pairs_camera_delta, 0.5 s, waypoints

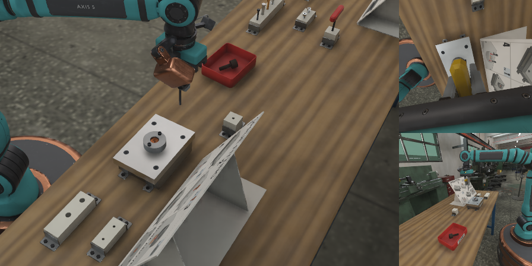R -43 -119 1193, -2 69 73, 84 41 -36, 17. Camera 1041, 2 -68 -73

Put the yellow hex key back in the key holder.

position x=+117 y=-13 z=+90 rotation rx=+0.5 ry=-0.3 rz=-0.5 grip=-16
